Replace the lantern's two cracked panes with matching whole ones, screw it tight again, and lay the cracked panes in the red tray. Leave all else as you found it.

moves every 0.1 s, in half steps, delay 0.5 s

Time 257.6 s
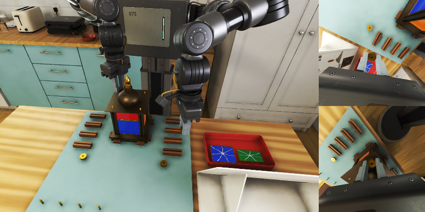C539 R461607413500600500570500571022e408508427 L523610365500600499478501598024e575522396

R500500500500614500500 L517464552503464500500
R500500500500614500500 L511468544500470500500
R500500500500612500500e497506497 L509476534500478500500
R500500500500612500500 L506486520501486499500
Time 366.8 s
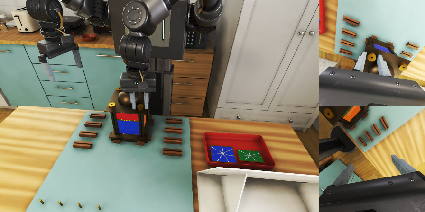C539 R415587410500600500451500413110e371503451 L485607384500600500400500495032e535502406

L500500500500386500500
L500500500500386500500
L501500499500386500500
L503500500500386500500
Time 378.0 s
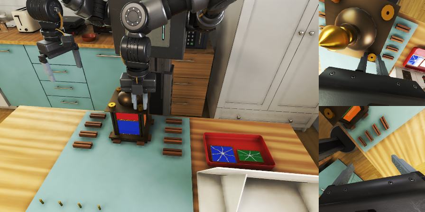C539 R415587410500600500451500413110e371503451 L485607384500600500598500480024e541512399

L500500500500538500500
L500500500500538500490
L500500500500540500500
L500500500500540500500
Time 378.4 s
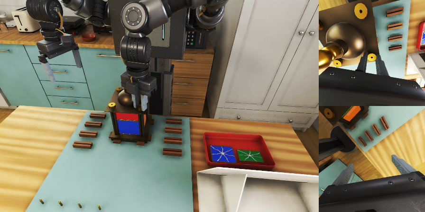C539 R415587410500600500451500413110e371503451 L485607384500600500582500443024e540510400

L500500500500538500500
L500500500500530500500
L500500500500520500500
L500500500500496500500
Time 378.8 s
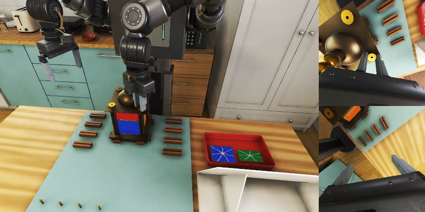C539 R415587410500600500451500413110e371503451 L485607384500600500560500420022e539509401

hold
hold
hold
hold
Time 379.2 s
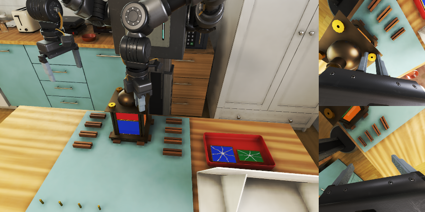C539 R415587410500600500451500413110e371503451 L484607384500600500544500410022e538508401

L500500500500498500514
L500500500500498500510
hold
hold
hold
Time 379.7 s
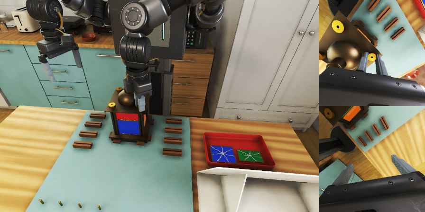C539 R415587410500600500451500413110e371503451 L484607384500600500546500411022e538508401

hold
hold
hold
L500486500
L503470500
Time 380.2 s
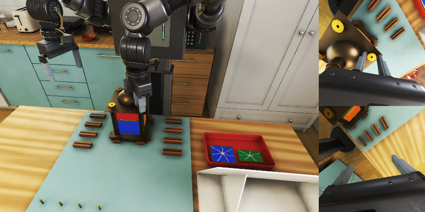C539 R415587410500600500451500413110e371503451 L484607384500600500547500412032e538509401

L520460499500492500500
L541460497500484500500
L566468494500474500500
L585476495500466500503
L590482497500464500500
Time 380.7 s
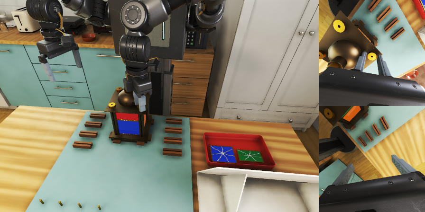C539 R415587410500600500451500413110e371503451 L484604384500600500547500412032e539507402

L585482500500464500521e578486513
L572480505500464500500e570484516
L563478509501466499528e563488518
L561478511501466499500e561490519
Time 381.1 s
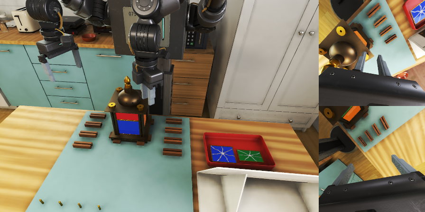C539 R415587410500600500451500413110e371503451 L499597383500600500564500423035e552503403

L561478514501466499528e559490522
L561476514500466500500e560490524
L560478515500466500519e556492525
L548480513500472500500
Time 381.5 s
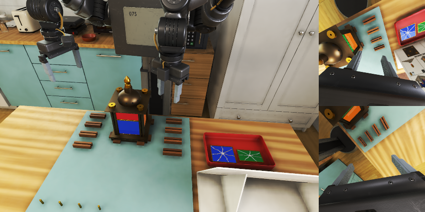C539 R415587410500600500451500413110e371503451 L513593384499600500580500439070e568500406

L536486509501480499500
L520492505501488499500
hold
hold
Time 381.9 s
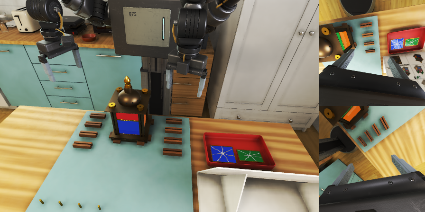C539 R415587410500600500451500413110e371503451 L526589387499600500592501461110e581498411

hold
hold
hold
hold
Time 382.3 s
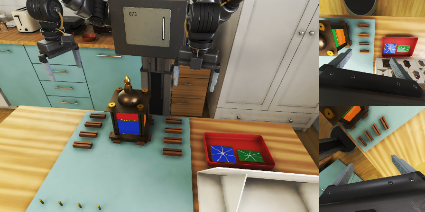C539 R415587410500600500451500413110e371503451 L531587388500600500596500471110e585498414

hold
hold
hold
hold
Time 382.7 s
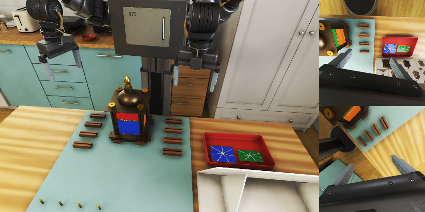C539 R415587410500600500451500413110e371503451 L531587388500600500596500471110e585498414

hold
hold
hold
hold
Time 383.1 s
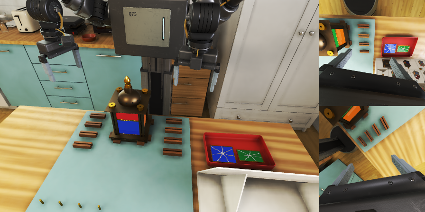C539 R415587410500600500451500413110e371503451 L531587388500600500596500471110e585498414

done
